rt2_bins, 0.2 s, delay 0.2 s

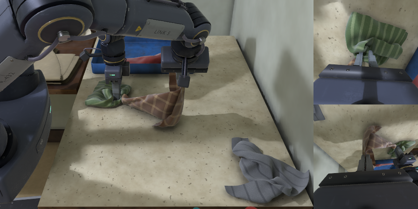R 547 6 161, 6 48 -87, -99 12 0, 2. L 369 167 19, 0 0 -100, 12 99 0, 16. Base. Camera 398 -712 611, 9 80 -59, 99 -11 0

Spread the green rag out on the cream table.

0 130 130 119 128 128 128 248 127 134 127 128 128 128 217 128 128 128
